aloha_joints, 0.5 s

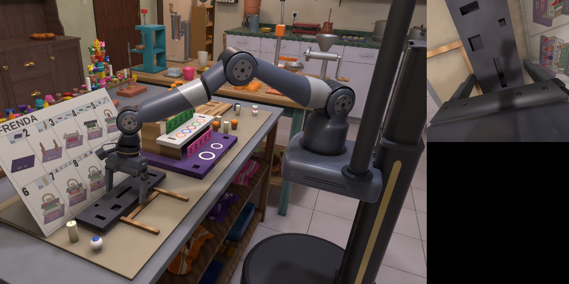R joints -41 76 34 10 63 -53, 554 475 36, 0 21 -98, 100 0 0, 109. Torso joints 502. Base. Camera 14 1088 595, 36 -83 -44, -91 -41 4
[-0.714, 1.322, 0.587, 0.176, 1.098, -0.926, 1.00, 0.502, 0.000, 0.000, 0.000]

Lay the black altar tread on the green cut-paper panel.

[-0.714, 1.320, 0.593, 0.178, 1.088, -0.928, 0.50, 0.502, 0.000, 0.000, 0.000]
